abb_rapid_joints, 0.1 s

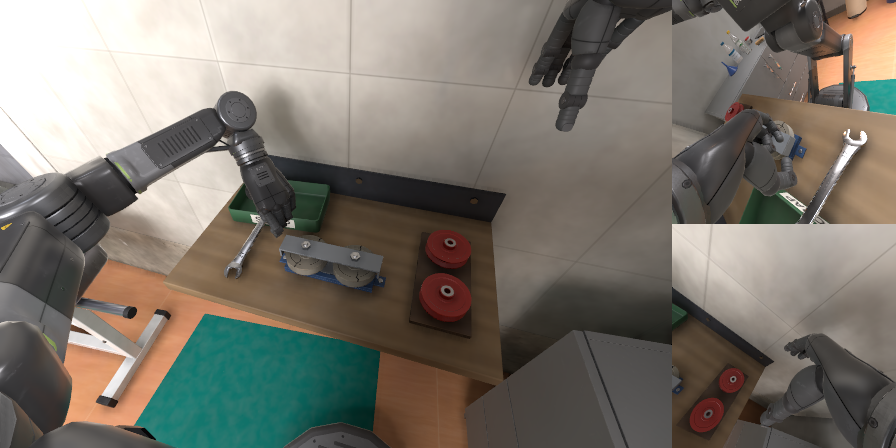R joints 116 37 -74 99 -99 100 -120, 473 -160 1264, 0 0 -100, 100 0 0, 96, tips 15 -12 123, 21 106 124, 4 106 125, -13 107 122, -28 104 102. L joints 74 47 -70 78 114 -101 -97, 443 237 970, 0 0 -100, 65 76 0, 14, tips 17 -27 106, 18 -68 108, 7 -44 74, -10 -41 66, -22 -39 60. Torso joints 322. Base. Head 14 46. Camera 81 -1 1415, 66 18 -73, 24 -97 -2
T_ROB_R: MoveAbsJ [115.7,36.7,-73.8,99.1,-99.2,100.4,-120.3], vmax, fine, tool0;
T_ROB_R: g_MoveTo 96.0;
T_ROB_R: Set_thumb [14.9,-12.0,123.1];
T_ROB_R: Set_index [21.1,105.7,124.2];
T_ROB_R: Set_middle [3.9,106.3,125.3];
T_ROB_R: Set_ring [-12.5,106.7,121.6];
T_ROB_R: Set_little [-28.1,104.4,102.2];
T_ROB_L: MoveAbsJ [74.1,46.6,-69.6,77.5,114.4,-101.1,-97.4], vmax, fine, tool0;
T_ROB_L: g_MoveTo 14.2;
T_ROB_L: Set_thumb [17.1,-26.8,106.3];
T_ROB_L: Set_index [17.6,-68.2,108.3];
T_ROB_L: Set_middle [6.7,-43.7,74.0];
T_ROB_L: Set_ring [-9.8,-40.7,66.3];
T_ROB_L: Set_little [-21.5,-38.6,59.9];
Set_torso [321.9];
Set_base [0.0,0.0,0.0];
Set_head [14.0,45.9];

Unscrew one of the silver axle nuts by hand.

T_ROB_R: MoveAbsJ [115.7,36.7,-73.8,99.3,-99.2,100.5,-120.1], vmax, fine, tool0;
T_ROB_L: MoveAbsJ [79.1,37.7,-76.6,76.7,114.1,-108.8,-111.3], vmax, fine, tool0;
T_ROB_L: g_MoveTo 14.1;
T_ROB_L: Set_thumb [17.1,-26.1,105.7];
T_ROB_L: Set_index [17.6,-68.0,108.2];
T_ROB_L: Set_middle [6.7,-43.7,74.1];
T_ROB_L: Set_little [-21.3,-38.6,59.9];
